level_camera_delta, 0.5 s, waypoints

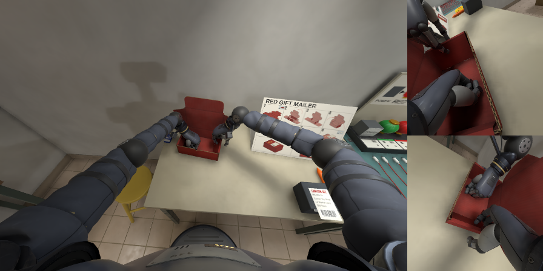R 98 590 441, 22 97 -9, -88 24 42, 20, tips 15 25 123, 15 76 125, 7 44 68, -9 41 60, -21 40 55. L -67 672 447, -12 97 -20, -99 -10 12, 0, tips 35 -66 98, 21 -42 64, 5 -40 64, -10 -37 59, -22 -37 55. Base. Head 0 50. Camera 1442, 0 76 64, 100 0 0

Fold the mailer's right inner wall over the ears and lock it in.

R496507505502476510490t500505500i501491499m500500500r500499501l501500501 L495520499501500504500t494520518i500500500m500500500r500500500l501500500 B500500500 E500500
